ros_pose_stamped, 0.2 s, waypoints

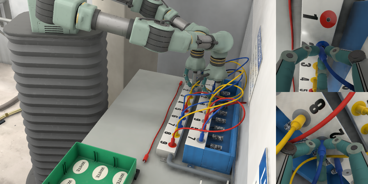R 656 -152 100, 4 0 -100, -9 100 0, 7, tips 0 -12 145, 10 6 143, -10 4 144. L 603 -9 66, 2 -1 -100, 94 35 2, 11, tips 0 14 146, 12 -7 146, -11 -6 146. Base. Camera 318 -1181 730, 2 85 -52, 100 0 4
right_pose: {position: {x: 0.6556, y: -0.1515, z: 0.1002}, orientation: {x: -0.045, y: 0.999, z: 0.001, w: 0.020}}
right_gripper: {position: 0.0069}
right_thumb: {thumb_x: 0.0000, thumb_y: -0.0117, thumb_z: 0.1449}
right_index: {index_x: 0.0101, index_y: 0.0059, index_z: 0.1435}
right_middle: {middle_x: -0.0101, middle_y: 0.0044, middle_z: 0.1438}
left_pose: {position: {x: 0.6026, y: -0.0094, z: 0.0665}, orientation: {x: 0.568, y: 0.823, z: 0.002, w: 0.013}}
left_gripper: {position: 0.0114}
left_thumb: {thumb_x: 0.0000, thumb_y: 0.0143, thumb_z: 0.1460}
left_index: {index_x: 0.0120, index_y: -0.0067, index_z: 0.1459}
left_middle: {middle_x: -0.0115, middle_y: -0.0061, middle_z: 0.1459}
base: {forward: 0.0000, left: 0.0000, turn_left: 0.000}

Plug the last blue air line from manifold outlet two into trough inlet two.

right_pose: {position: {x: 0.6525, y: -0.1513, z: 0.0888}, orientation: {x: -0.047, y: 0.999, z: -0.001, w: 0.006}}
right_gripper: {position: 0.0110}
right_thumb: {thumb_x: 0.0000, thumb_y: 0.0082, thumb_z: 0.1332}
right_index: {index_x: -0.0134, index_y: -0.0085, index_z: 0.1267}
right_middle: {middle_x: 0.0147, middle_y: -0.0088, middle_z: 0.1257}
left_pose: {position: {x: 0.6040, y: -0.0095, z: 0.0659}, orientation: {x: 0.569, y: 0.822, z: 0.001, w: 0.012}}
left_gripper: {position: 0.0000}
left_thumb: {thumb_x: 0.0000, thumb_y: 0.0121, thumb_z: 0.1452}
left_index: {index_x: 0.0105, index_y: -0.0058, index_z: 0.1458}
left_middle: {middle_x: -0.0099, middle_y: -0.0060, middle_z: 0.1450}
base: {forward: 0.0000, left: 0.0001, turn_left: 0.001}
